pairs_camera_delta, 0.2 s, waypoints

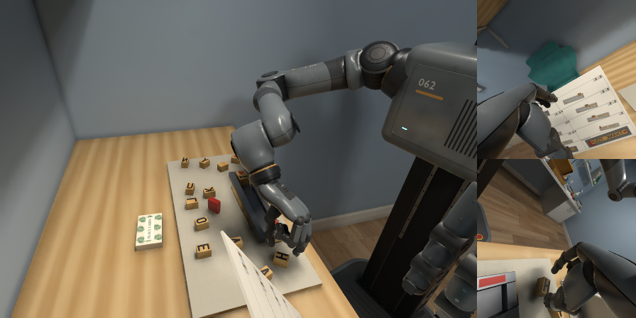R 93 177 567, -15 96 22, 85 24 -47, 22, tips 17 20 124, 26 72 125, 6 44 75, -13 40 67. L 184 75 212, -4 84 53, 86 -24 45, 96, tips 17 13 122, 29 -106 123, 6 -107 125, -18 -107 121. Base. Camera 509, 4 -84 -53

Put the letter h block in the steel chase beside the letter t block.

R: position x=+0 y=+2 z=-1 rotation rx=+0.1 ry=+0.0 rz=+0.2 thumb thumb_x=+0 thumb_y=+0 thumb_z=+0 index index_x=+0 index_y=+0 index_z=+0 middle middle_x=+0 middle_y=+0 middle_z=-1 ring ring_x=+0 ring_y=+0 ring_z=+0 | L: position x=+0 y=+0 z=+0 | base forward=+0 left=+0 turn_left=+0.0
